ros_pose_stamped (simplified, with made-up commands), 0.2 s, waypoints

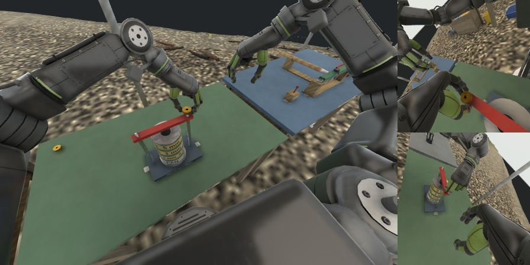R 415 -324 1054, 0 0 -100, 53 85 0, 47, tips 15 16 124, 24 78 125, 7 77 126, -10 40 66, -22 39 60. L 419 -121 986, 0 0 -100, 40 92 0, 25, tips 15 -26 124, 23 -66 125, 6 -65 125, -10 -43 56, -22 -42 51. Base. Head -22 52. Camera 92 -31 1290, 57 -23 -79, -38 -93 0
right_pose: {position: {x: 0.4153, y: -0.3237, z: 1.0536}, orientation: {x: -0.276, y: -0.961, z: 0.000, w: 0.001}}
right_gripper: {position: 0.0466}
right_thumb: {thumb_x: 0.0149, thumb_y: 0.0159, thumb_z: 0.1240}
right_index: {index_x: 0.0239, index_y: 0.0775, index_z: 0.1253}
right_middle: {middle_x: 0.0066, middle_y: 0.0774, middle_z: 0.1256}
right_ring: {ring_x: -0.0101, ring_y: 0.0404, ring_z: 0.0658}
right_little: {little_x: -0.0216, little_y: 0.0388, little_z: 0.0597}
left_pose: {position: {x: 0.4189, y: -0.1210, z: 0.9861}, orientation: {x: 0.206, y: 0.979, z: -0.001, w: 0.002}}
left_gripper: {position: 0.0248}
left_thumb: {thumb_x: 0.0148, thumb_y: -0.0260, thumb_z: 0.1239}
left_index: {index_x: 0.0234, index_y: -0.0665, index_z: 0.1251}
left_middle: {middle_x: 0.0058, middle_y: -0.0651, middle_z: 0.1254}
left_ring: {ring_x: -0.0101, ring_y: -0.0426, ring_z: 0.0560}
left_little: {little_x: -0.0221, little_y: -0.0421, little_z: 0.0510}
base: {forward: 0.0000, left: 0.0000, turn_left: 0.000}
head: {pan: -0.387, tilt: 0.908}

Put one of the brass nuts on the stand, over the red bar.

right_pose: {position: {x: 0.4151, y: -0.3241, z: 1.0536}, orientation: {x: -0.278, y: -0.961, z: 0.001, w: -0.001}}
right_gripper: {position: 0.0462}
right_thumb: {thumb_x: 0.0150, thumb_y: 0.0166, thumb_z: 0.1244}
right_index: {index_x: 0.0239, index_y: 0.0769, index_z: 0.1253}
right_middle: {middle_x: 0.0066, middle_y: 0.0768, middle_z: 0.1255}
right_ring: {ring_x: -0.0102, ring_y: 0.0404, ring_z: 0.0652}
right_little: {little_x: -0.0210, little_y: 0.0390, little_z: 0.0591}
left_pose: {position: {x: 0.4183, y: -0.1205, z: 0.9810}, orientation: {x: 0.206, y: 0.978, z: -0.001, w: 0.002}}
left_gripper: {position: 0.0108}
left_thumb: {thumb_x: 0.0154, thumb_y: -0.0390, thumb_z: 0.1204}
left_index: {index_x: 0.0225, index_y: -0.0602, index_z: 0.1234}
left_middle: {middle_x: 0.0060, middle_y: -0.0583, middle_z: 0.1224}
left_ring: {ring_x: -0.0103, ring_y: -0.0428, ring_z: 0.0560}
left_little: {little_x: -0.0217, little_y: -0.0421, little_z: 0.0510}
base: {forward: 0.0000, left: 0.0000, turn_left: -0.001}
head: {pan: -0.384, tilt: 0.907}
